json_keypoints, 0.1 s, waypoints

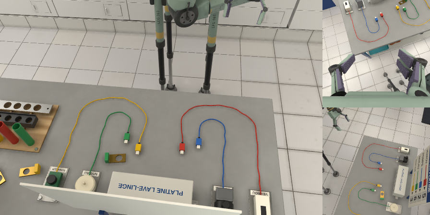R 419 236 297, 54 -13 -83, -29 -96 -3, 106. Camera 1277 138 928, -56 -15 -81, -18 98 -5
{"arm": {"points": [354.4, 251.6, 396.6, 437.4, 296.0, 299.0, 401.4, 175.3, 294.8]}}

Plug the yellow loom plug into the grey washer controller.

{"arm": {"points": [426.1, 183.1, 360.8, 499.5, 195.1, 262.1, 482.3, 138.7, 260.1]}}
